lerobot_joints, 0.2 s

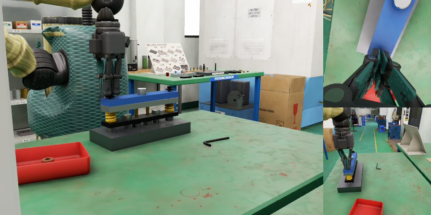R joints 138 47 59 120 -61 -82 145, 589 -177 1003, 1 0 -100, 99 12 1, 3. Torso joints 476. Base. Camera 1378 -571 1125, -80 57 -19, 58 81 0
{"j1.pos": 137.6, "j2.pos": 47.4, "j3.pos": 59.3, "j4.pos": 120.5, "j5.pos": -60.5, "j6.pos": -81.6, "j7.pos": 145.5, "grip.pos": 3, "t1.pos": 475.7, "forward.pos": 0.0, "left.pos": 0.0, "turn_left.pos": 0.0}

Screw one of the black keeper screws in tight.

{"j1.pos": 137.5, "j2.pos": 47.5, "j3.pos": 59.4, "j4.pos": 120.6, "j5.pos": -60.6, "j6.pos": -81.6, "j7.pos": 144.9, "grip.pos": 0, "t1.pos": 475.6, "forward.pos": 0.0, "left.pos": 0.2, "turn_left.pos": 0.0}
